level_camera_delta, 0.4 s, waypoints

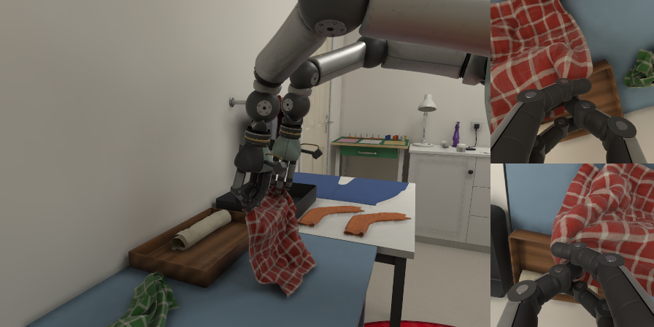R 97 249 944, -16 98 9, -18 6 -98, 0, tips 0 2 140, 23 -12 140, 0 13 150, -23 -12 140. L 2 248 787, -16 98 9, -79 -7 -61, 0, tips 0 0 142, 23 10 140, 0 -14 149, -23 10 140. Camera 448, 0 19 98, 100 0 0

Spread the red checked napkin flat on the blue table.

R495418512507494512500t500516489i500500500m500473488r500500500 L502417506507494512500t500480486i500500501m500525489r500500500
